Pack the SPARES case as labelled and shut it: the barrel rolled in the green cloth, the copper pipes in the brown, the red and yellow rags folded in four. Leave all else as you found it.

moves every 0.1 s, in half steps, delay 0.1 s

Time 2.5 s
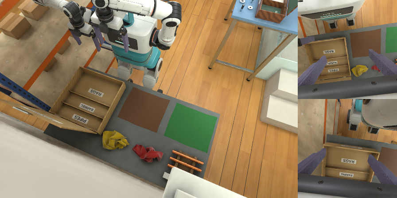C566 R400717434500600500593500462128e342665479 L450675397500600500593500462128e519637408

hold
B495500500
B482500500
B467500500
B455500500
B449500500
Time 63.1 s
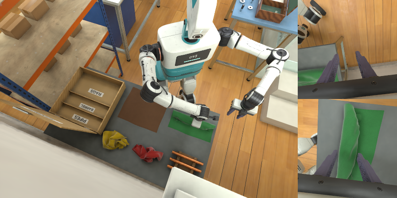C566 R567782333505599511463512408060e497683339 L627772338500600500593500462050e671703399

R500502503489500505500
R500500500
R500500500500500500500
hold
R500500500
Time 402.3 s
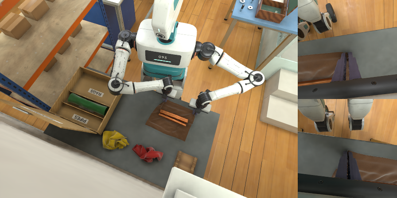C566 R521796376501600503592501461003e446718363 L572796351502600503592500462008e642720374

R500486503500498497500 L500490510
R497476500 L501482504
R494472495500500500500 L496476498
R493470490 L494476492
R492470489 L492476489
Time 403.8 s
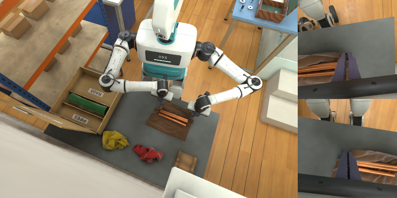C566 R513780364504600508593500462003e437710365 L566783342503600509592500462007e635718365

R487500475512500496500 L489500478512500496500
R488504472513500494500 L489502478512500496500
R489508474513500494500 L491506480513500494500
R487510475512500496500 L491508480513500494500
R490512475512500496500 L493510480513500494500
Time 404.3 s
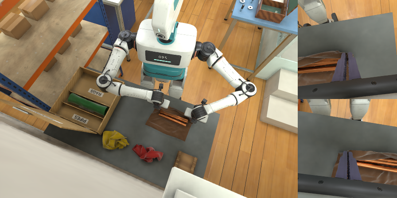C566 R510781358509598520593500462003e432714367 L563783336508597521592500462007e626720357

R491514477514500495500 L494512482512500496500
R492518481513500494500 L494514485512500496500
R494520485511500495500 L494514487513500494500
R494520485511500495500 L496514491513500494500e468496479
R496518488512500496500 L497516492511500495500e477492485
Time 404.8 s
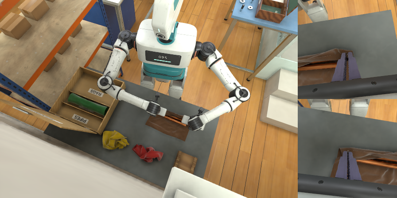C566 R507785352513594532593500462003e432719367 L562787332513593533593501462007e617722351

R497516492510500497500 L497514492508500497500e478496486
R499516496508500497500 L498512497508500497500e479498488
R500510497 L499506498
R499504498502500499500
L500500500500500500500
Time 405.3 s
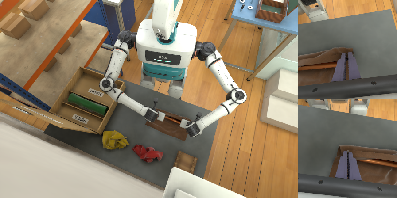C566 R507789350516591539593500462003e434723367 L561789331516591540593501462007e612721347

hold
hold
R498500497 L498500494
R498502494 L496500488
R497504492 L494500485
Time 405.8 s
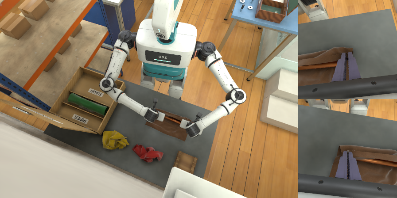C566 R506789350516591539593500462003e434723367 L561790330516590540593501462007e611721347

R497504492 L494502485
R497502492 L495502486499502498500
R497502492498502501517 L495500486499502498513
hold
R499500498500500500500
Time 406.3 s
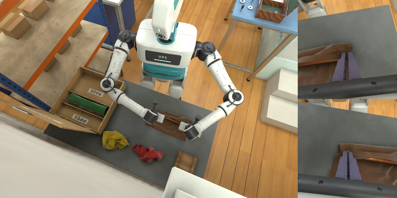C566 R506790348516591539592500462003e435723367 L559790326517590539592500462011e608721345

hold
L500502500
hold
R500500500500500500510 L500500500500500500510
hold
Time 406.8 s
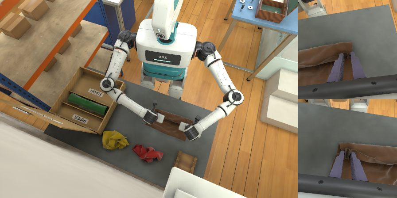C566 R506790348516591539592500462029e435723367 L560790326517590539592500461029e608721345

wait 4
R499500498 L499498498
R491490491 L501490487e499486498
R482480486 L503480476e493470493
R477474482 L503476473e490470493
R477476482498500501512 L500476473498500501512e492482496
